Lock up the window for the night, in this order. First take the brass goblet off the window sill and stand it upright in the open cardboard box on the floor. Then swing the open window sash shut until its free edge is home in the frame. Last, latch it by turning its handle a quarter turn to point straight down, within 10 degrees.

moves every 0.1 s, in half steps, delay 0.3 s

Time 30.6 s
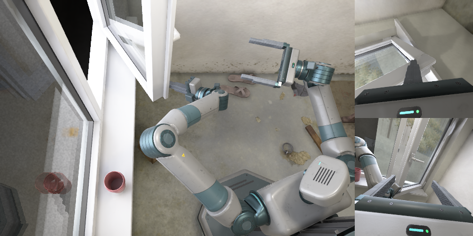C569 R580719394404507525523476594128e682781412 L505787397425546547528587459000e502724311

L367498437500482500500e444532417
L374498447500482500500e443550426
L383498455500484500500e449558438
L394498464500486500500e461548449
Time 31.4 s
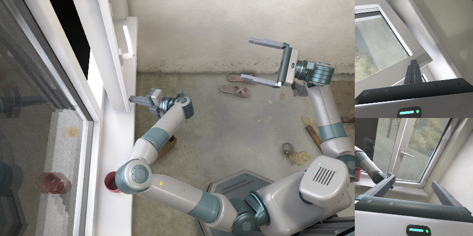C569 R580719394404507525523476594128e682781412 L467788381418547533536586465000e484735286

L442498489500492500500e483536486
L447498492500492500500
L453496492
L460496494501494502500
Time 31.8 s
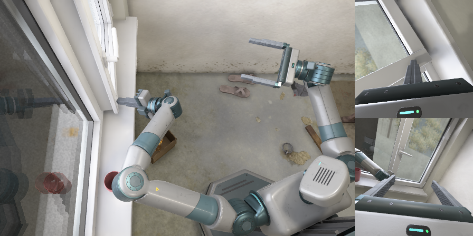C569 R580719394404507525523476594128e682781412 L456788379417547529537587466000e481740282

L465496494
L469496495500496500500
L472496496500496500500
L476496497
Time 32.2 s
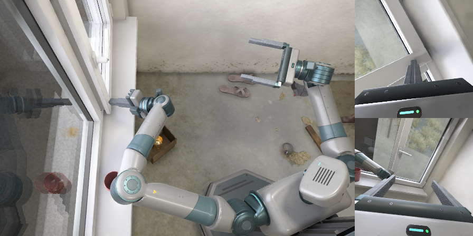C569 R580719394404507525523476594128e682781412 L450788379416547526538587467000e480742281

L480496498
L485496498
hold
L485496500501498502500
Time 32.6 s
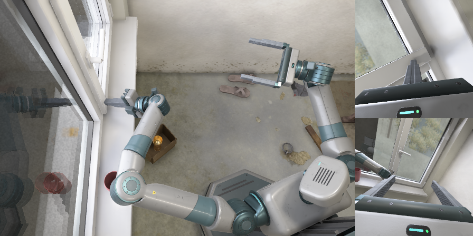C569 R580718394404507526523476594128e682781412 L447787378415547525539586468000e480743280

R499500498
hold
hold
L508488500
